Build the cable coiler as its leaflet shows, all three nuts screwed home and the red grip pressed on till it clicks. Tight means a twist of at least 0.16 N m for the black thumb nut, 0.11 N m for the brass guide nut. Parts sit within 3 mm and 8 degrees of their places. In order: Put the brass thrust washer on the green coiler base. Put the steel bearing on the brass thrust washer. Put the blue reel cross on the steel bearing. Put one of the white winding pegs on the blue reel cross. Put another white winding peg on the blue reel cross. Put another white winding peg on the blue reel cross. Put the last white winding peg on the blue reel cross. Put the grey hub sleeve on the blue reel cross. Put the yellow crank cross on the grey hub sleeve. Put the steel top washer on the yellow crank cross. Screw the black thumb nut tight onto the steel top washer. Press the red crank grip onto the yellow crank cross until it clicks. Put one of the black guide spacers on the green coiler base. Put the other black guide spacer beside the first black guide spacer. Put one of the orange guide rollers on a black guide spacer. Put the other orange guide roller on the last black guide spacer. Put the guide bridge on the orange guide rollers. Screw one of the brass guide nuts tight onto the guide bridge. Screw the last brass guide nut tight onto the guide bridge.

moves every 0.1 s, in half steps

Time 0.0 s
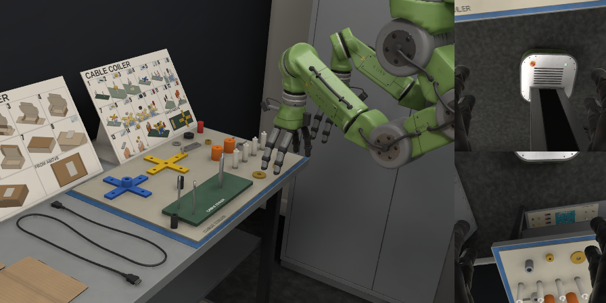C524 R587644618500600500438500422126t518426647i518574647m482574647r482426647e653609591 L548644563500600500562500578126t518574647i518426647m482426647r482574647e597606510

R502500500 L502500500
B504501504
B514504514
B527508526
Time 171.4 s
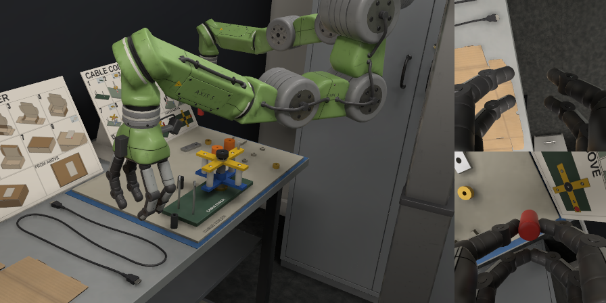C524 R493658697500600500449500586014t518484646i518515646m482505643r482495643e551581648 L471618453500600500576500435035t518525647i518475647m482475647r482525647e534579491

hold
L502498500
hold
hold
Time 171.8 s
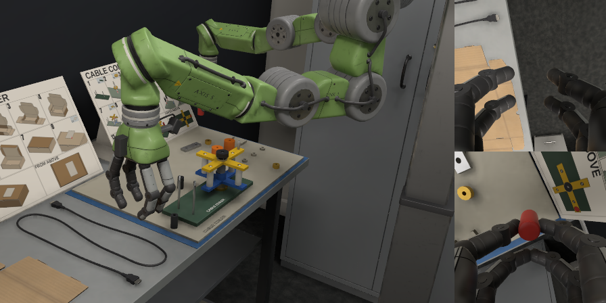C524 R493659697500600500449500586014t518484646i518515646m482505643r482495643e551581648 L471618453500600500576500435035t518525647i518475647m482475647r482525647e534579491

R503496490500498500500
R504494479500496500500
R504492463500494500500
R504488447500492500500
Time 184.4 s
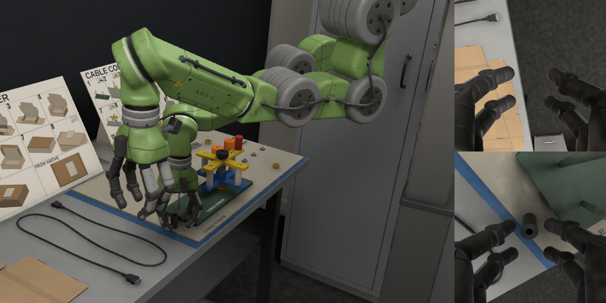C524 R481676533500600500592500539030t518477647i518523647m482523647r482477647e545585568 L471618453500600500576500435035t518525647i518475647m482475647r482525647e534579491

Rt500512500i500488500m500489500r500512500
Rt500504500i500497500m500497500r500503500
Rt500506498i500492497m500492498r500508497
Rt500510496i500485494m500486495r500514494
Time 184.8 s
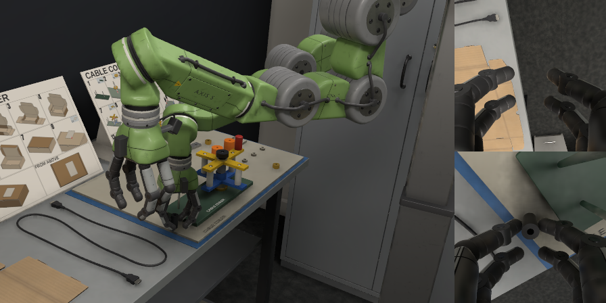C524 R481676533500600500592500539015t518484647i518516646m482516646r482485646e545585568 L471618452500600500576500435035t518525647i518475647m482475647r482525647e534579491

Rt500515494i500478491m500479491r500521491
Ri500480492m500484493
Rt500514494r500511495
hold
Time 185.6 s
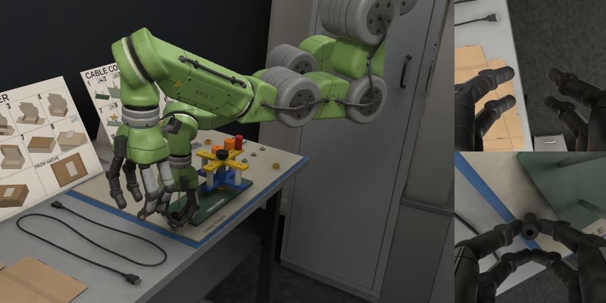C524 R481674533500600500592500539011t518486646i518514646m482506643r482495643e546585568 L471618452500600500576500435035t518525647i518475647m482475647r482525647e534579491

R506466503
R511444507e517506510
R515422508e524508515
R526412517500502500500
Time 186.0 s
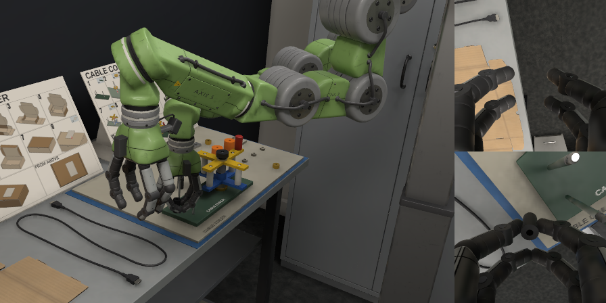C524 R483663534499600500592501539011t518486646i518514646m482506643r482495643e551587571 L471618452500600500576500435035t518525647i518475647m482475647r482525647e534578491

R537414524500504498500
R544428527502504498500
R541446525502504498500
R533468520
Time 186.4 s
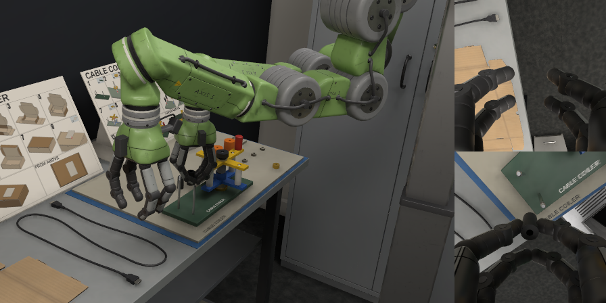C524 R491647539499600499593501536011t518486646i518514646m482506643r482495643e560589576 L471618453500600500576500435035t518525647i518475647m482475647r482525647e534578491

R522484513502502498500
R511494507
Re500488500
hold
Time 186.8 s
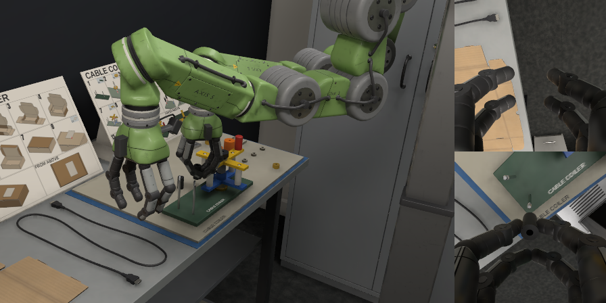C524 R493645541500600500594500535011t518486646i518514646m482506643r482495643e562589578 L471618452500600500576500435035t518525647i518475647m482475647r482525647e534578491

R504500502
R502500504
R500502514496500498500
R495506523492500499500
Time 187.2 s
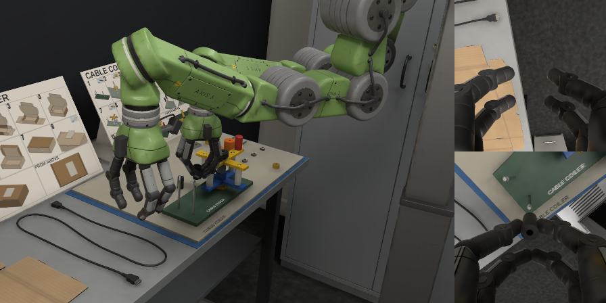C524 R493645542501600499594500535011t518486646i518514646m482506643r482495643e562589578 L471618452500600500576500435035t518525647i518475647m482475647r482525647e534578491

R496510519
R501510508
R502510502
R502508500
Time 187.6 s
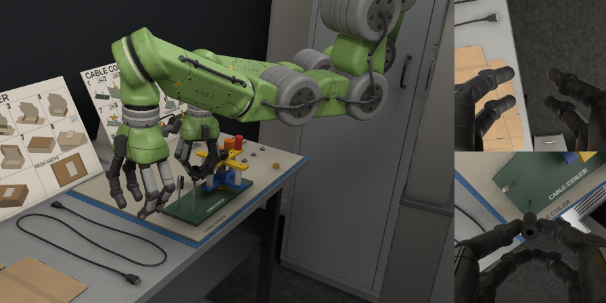C524 R492648544501600497594500535011t518486646i518514646m482506643r482495643e562590580 L471618453500600500576500435035t518525647i518475647m482475647r482525647e534578491

R504508500
R504510502
R504514503
R502518502
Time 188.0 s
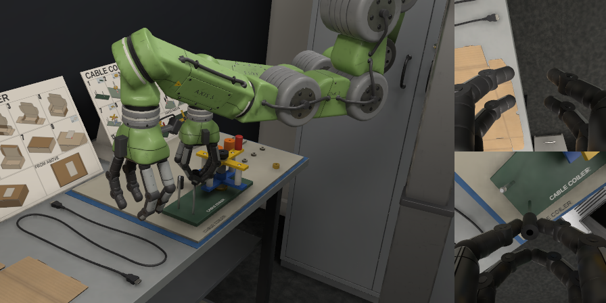C524 R492651544501600497594500535011t518486646i518513646m482506643r482495643e562591580 L471618452500600500576500435035t518525647i518475647m482475647r482525647e534578491

R502534502
R502550502
R502556502
R502556502
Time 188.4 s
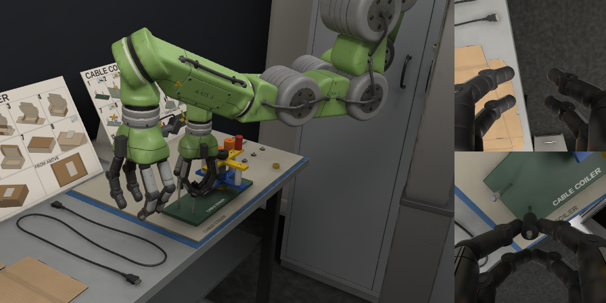C524 R492661544501600497594500535011t518487646i518514646m482506643r482495643e561594580 L471618452500600500576500435035t518525647i518475647m482475647r482525647e534578491

R502556502
R504552502
R504534502
R502516502
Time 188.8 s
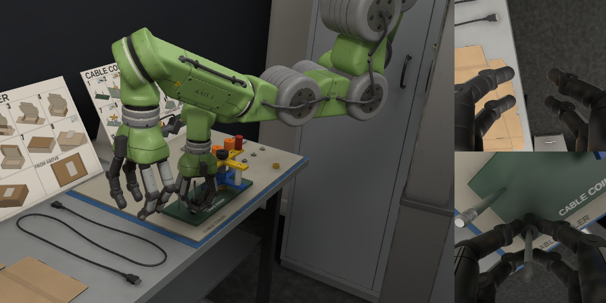C524 R492671544501600497594500535011t518486646i518513646m482506643r482495643e561597580 L471618453500600500576500435035t518525647i518475647m482475647r482525647e534578491

R502506502
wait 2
Rt500510496i500486494m500492497r500508497
Rt500504499i500495498m500497499r500503499
Rt500499500i500501500m500501500r500499500
Rt500499500i500501500
Rt500498500i500502500m500502500r500498500
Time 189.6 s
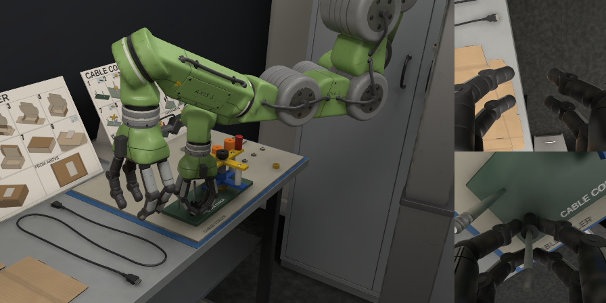C524 R492672544501600497594501535015t518485647i518515646m482508644r482494643e561598580 L471618453500600500576500435035t518525647i518475647m482475647r482525647e534578491

R502496500t500498500i500502500m500502500r500498500
R502488500t500495500i500505500m500507501r500492501
R502476500t500494500i500506500m500510502r500488502
R502456502m500511502r500488503
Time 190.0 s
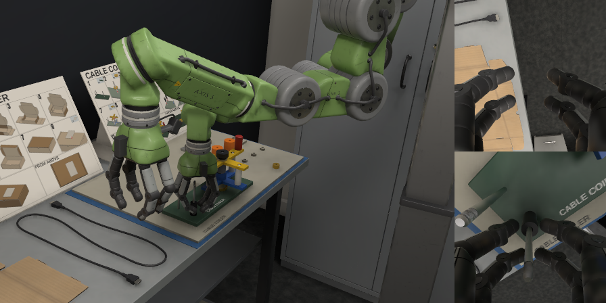C524 R492670544500600497594501535024t518480647i518519646m482514645r482487644e561597580 L471618453500600500576500435035t518525647i518475647m482475647r482525647e534578491

R502436502i500503500m500508502r500491502
R499414510500506500500i500502500m500505501
R492404521500516498500r500497501
R481422541502532498500
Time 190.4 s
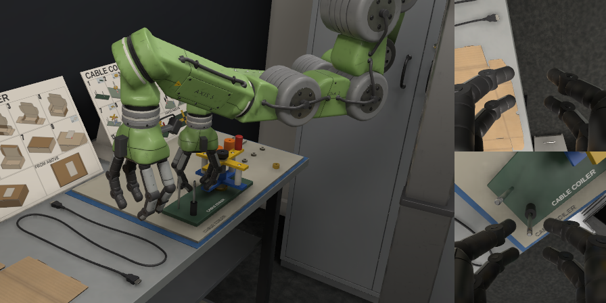C524 R491653546500600496596501530029t518477647i518523646m482522646r482478646e562593581 L471618452500600500576500435035t518525647i518475647m482475647r482525647e534578491

R469452562502548498500
R467484575502558498500m500501500
R467508577502558498500e477494525
R471530576502556498500
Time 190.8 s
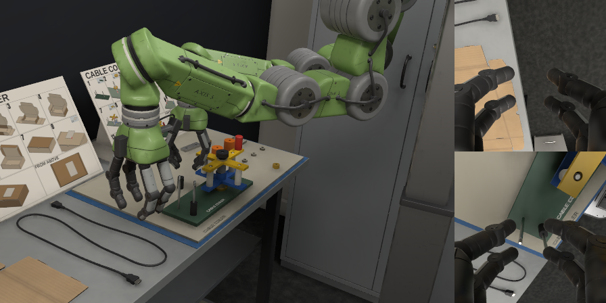C524 R484648561500600497599499490029t518477647i518523646m482523646r482477647e558591586 L471618453500600500576500435035t518525647i518475647m482475647r482525647e534578491

R477544575504554500500
R481552573504552500500
R482552571502550500500
R487550560502544502500
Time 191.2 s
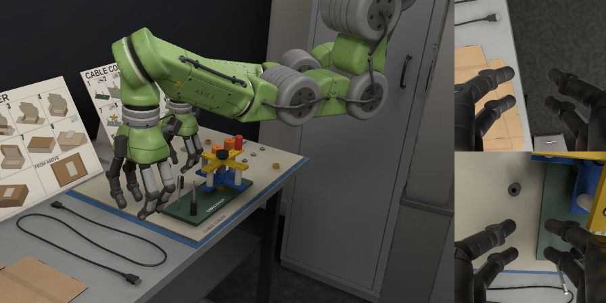C524 R479659577501600499587498451029t518477647i518523646m482523646r482477647e554594592 L471618452500600500576500435035t518525647i518475647m482475647r482525647e535578491

R492544547502534502500
R496532533502522502500
R498520518502512502500
R503510508500506502500
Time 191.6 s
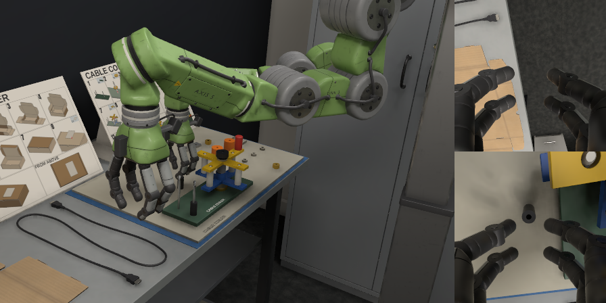C524 R477667585501600500577499436029t518477647i518523646m482523646r482477647e553596595 L471618453500600500576500435035t518525647i518475647m482475647r482525647e535578491

hold
R502498502
hold
hold
hold
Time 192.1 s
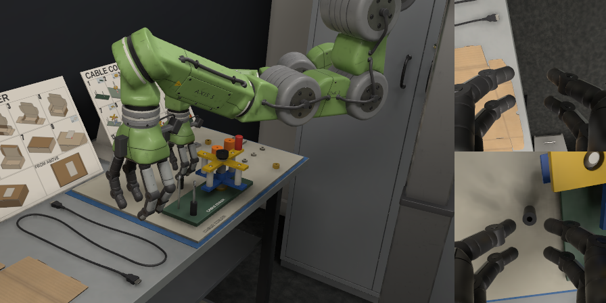C524 R477668585500600500576500435029t518477647i518523646m482523646r482477647e553596595 L471618453500600500576500435035t518525647i518475647m482475647r482525647e534578491

R504508502
R504520502
R502528502
R502530502
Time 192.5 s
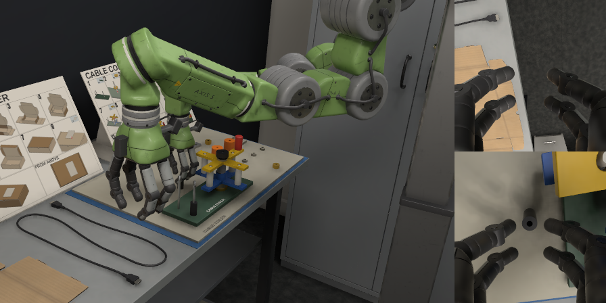C524 R477672585500600500576500435029t518477647i518523646m482523646r482477647e553597595 L471618453500600500576500435035t518525647i518475647m482475647r482525647e534578491

R504526502
R502516502
hold
hold
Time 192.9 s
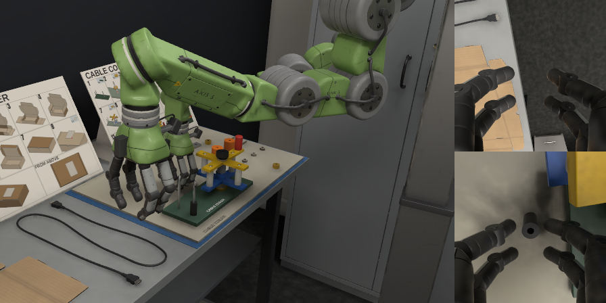C524 R477676586500600500576500435029t518477647i518523646m482523646r482477647e552597595 L471618453500600500576500435035t518525647i518475647m482475647r482525647e535578491

hold
Rt500506500i500495500m500495500r500506500
Rt500512500i500489500m500490500r500512500
Rt500508500i500489500m500489500r500508500
Rt500506500i500495500m500495500r500506500
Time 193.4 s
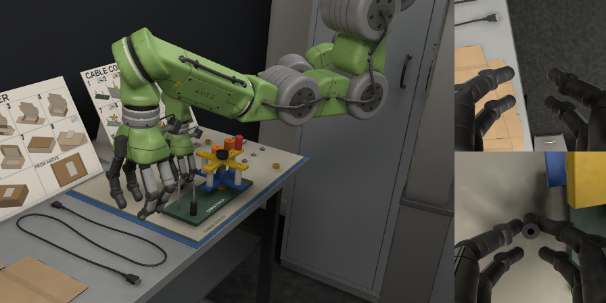C524 R477676586500600500576500435014t518486647i518516647m482515646r482486647e552598595 L471618453500600500576500435035t518525647i518475647m482475647r482525647e534578491

Rt500500499i500501499m500496500r500503499
Rt500507497i500492497m500495498r500508497
Rt500512495i500483493m500487494r500514493
Rt500515494i500478491m500483492r500518492
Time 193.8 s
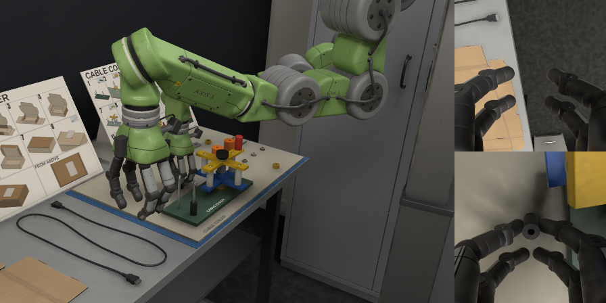C524 R477676586500600500576500435012t518487646i518515646m482508644r482494644e552598595 L471618453500600500576500435035t518525647i518475647m482475647r482525647e534578491

Rm500487494
hold
hold
R504494500r500511494
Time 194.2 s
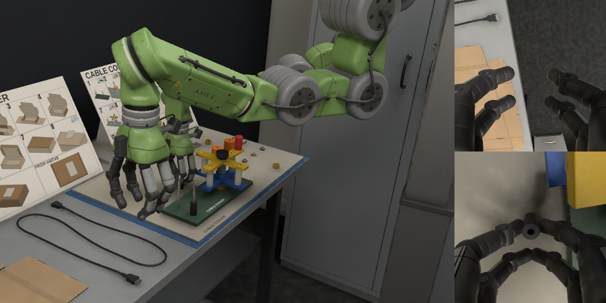C524 R477676585500600500576500435011t518488646i518515646m482507644r482496644e552598595 L471618453500600500576500435035t518525647i518475647m482475647r482525647e535578491

R504486500
R502476498500502500500
R499466492500504500500
R497450472500512500500
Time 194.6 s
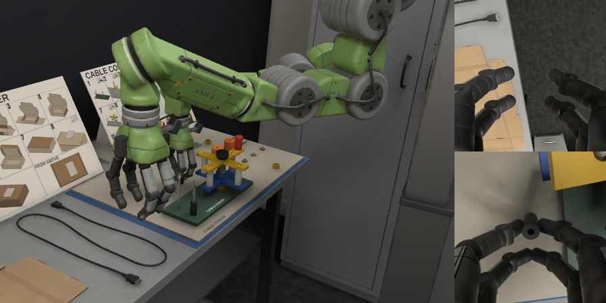C524 R476670584500600500574500433011t518488646i518515646m482507644r482496643e553597595 L471618453500600500576500435035t518525647i518475647m482475647r482525647e535578491

R494434452500520500500
R494428436500526500500
R495432426500530500500
R495434422500532500500
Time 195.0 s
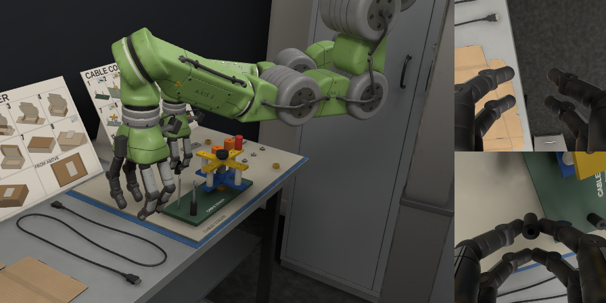C524 R475655569499600500559500419011t518488646i518515646m482507644r482496643e551592589 L471618452500600500576500435035t518525647i518475647m482475647r482525647e534578491

R496438422500532498500
R501450429500528498500
R503466439500524500500
R505482457500518500500
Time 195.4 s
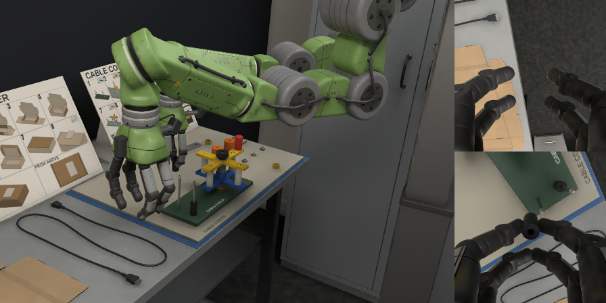C524 R474646554500600501541501409011t518488646i518515646m482507644r482496643e547586581 L471618452500600500576500435035t518525647i518475647m482475647r482525647e535578491

R505492473498510500500
R505498489498504500500
R502498498
hold
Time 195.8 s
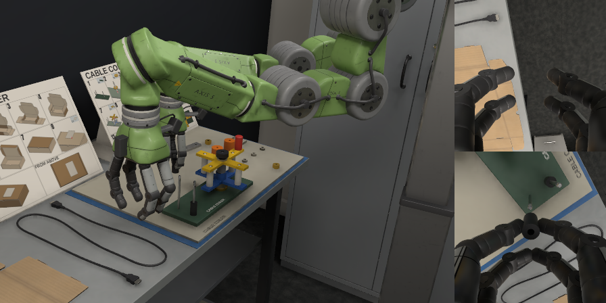C524 R474645551500600500538500408011t518488646i518515646m482507644r482496643e547586579 L471618453500600500576500435035t518525647i518475647m482475647r482525647e535578491

hold
R513502506
R523506509
R519510508
